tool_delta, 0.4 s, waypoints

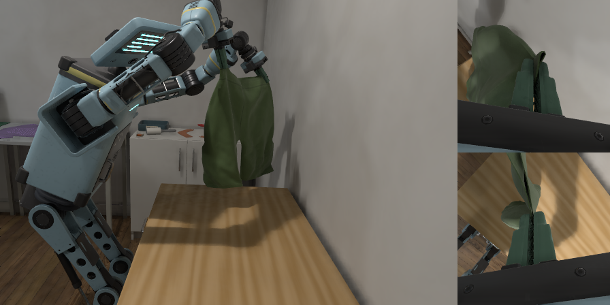R -18 25 1331, 30 94 17, 87 -19 -46, 3. L 172 83 1587, 62 78 9, 65 -44 -62, 4. Base. Camera 1370, 2 26 97, 100 -6 0

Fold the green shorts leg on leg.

R501495476505499527502 L521547468503514514502 B500500500
